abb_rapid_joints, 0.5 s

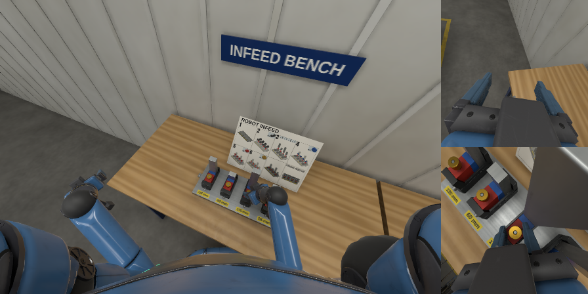R joints -1 -20 123 15 -77 -31, 404 -151 84, 42 27 -87, 53 -85 0, 35. L joints 43 -10 138 0 -75 4, 392 507 265, 59 55 -60, 71 -70 5, 94. Torso joints 783. Base. Camera 104 -2 851, 61 -2 -79, -3 -100 0
T_ROB_R: MoveAbsJ [-1.3,-19.7,122.7,15.4,-77.1,-30.6], vmax, fine, tool0;
T_ROB_R: g_MoveTo 34.8;
T_ROB_L: MoveAbsJ [43.0,-9.7,137.6,-0.1,-74.6,3.8], vmax, fine, tool0;
T_ROB_L: g_MoveTo 94.0;
Set_torso [782.6];
Set_base [0.0,0.0,0.0];

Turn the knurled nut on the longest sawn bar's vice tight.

T_ROB_R: MoveAbsJ [3.7,-16.7,120.4,22.8,-84.0,-48.2], vmax, fine, tool0;
T_ROB_R: g_MoveTo 0.0;
Set_base [0.0,-0.1,0.0];
